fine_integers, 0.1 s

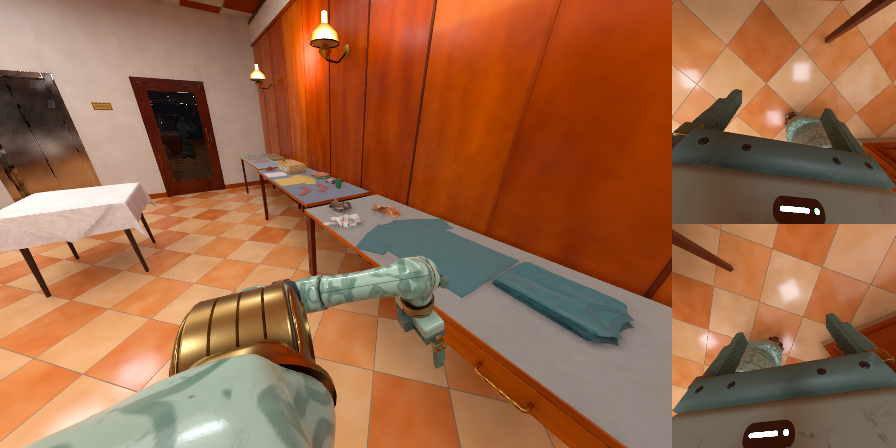R 406 -382 925, 27 0 -96, -1 -100 0, 110. L 406 381 922, 26 0 -97, 1 -100 0, 110. Base. Head 72 25. Camera 95 87 1404, 28 86 -42, 95 -31 0
40605,-38165,92469,31120,-84,4261,11000,40619,38051,92241,-31129,-180,-4130,11000,0,0,0,12580,4350

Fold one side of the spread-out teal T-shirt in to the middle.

40655,-38102,92467,31115,-79,4254,11000,40657,38085,92194,-31141,-182,-4119,11000,457,857,35,12575,4353
